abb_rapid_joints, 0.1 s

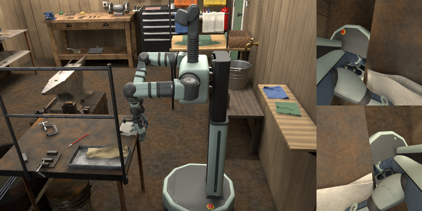R joints 96 7 46 98 45 -5 148, 417 -57 709, 44 33 -83, -73 -40 -55, 76, tips 13 -5 104, 17 82 106, 3 85 105, -10 84 102. L joints 93 8 52 97 52 -3 146, 415 48 709, 45 -32 -83, 73 -40 55, 73, tips 13 4 105, 18 -79 106, 3 -84 106, -11 -81 102. Torso joints 692. Base. Camera 62 1497 1724, 12 -87 -47, -99 -11 -4
T_ROB_R: MoveAbsJ [96.1,6.8,46.1,98.0,45.3,-5.3,147.5], vmax, fine, tool0;
T_ROB_R: g_MoveTo 75.5;
T_ROB_R: Set_thumb [12.5,-4.7,104.3];
T_ROB_R: Set_index [17.3,81.7,106.4];
T_ROB_R: Set_middle [3.5,85.1,105.1];
T_ROB_R: Set_ring [-10.4,84.1,102.0];
T_ROB_L: MoveAbsJ [92.5,7.8,52.0,96.7,51.6,-2.6,146.4], vmax, fine, tool0;
T_ROB_L: g_MoveTo 73.0;
T_ROB_L: Set_thumb [12.7,4.4,104.9];
T_ROB_L: Set_index [17.6,-79.0,106.4];
T_ROB_L: Set_middle [3.0,-83.5,105.7];
T_ROB_L: Set_ring [-10.8,-81.3,101.7];
Set_torso [691.9];
Set_base [0.0,0.0,0.0];

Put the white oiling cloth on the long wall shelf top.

T_ROB_R: MoveAbsJ [96.2,7.2,46.2,99.8,44.8,-2.7,148.5], vmax, fine, tool0;
T_ROB_R: g_MoveTo 68.5;
T_ROB_R: Set_thumb [12.5,-0.8,104.3];
T_ROB_R: Set_index [17.4,82.7,105.2];
T_ROB_R: Set_middle [3.5,79.9,105.1];
T_ROB_R: Set_ring [-10.4,79.8,102.1];
T_ROB_L: MoveAbsJ [91.9,9.1,53.1,98.6,51.8,0.1,146.7], vmax, fine, tool0;
T_ROB_L: g_MoveTo 70.3;
T_ROB_L: Set_thumb [12.6,1.1,105.3];
T_ROB_L: Set_index [17.7,-80.3,105.3];
T_ROB_L: Set_middle [3.0,-82.1,105.4];
T_ROB_L: Set_ring [-10.9,-80.2,101.8];
Set_torso [690.8];
Set_base [0.0,-0.1,0.0];
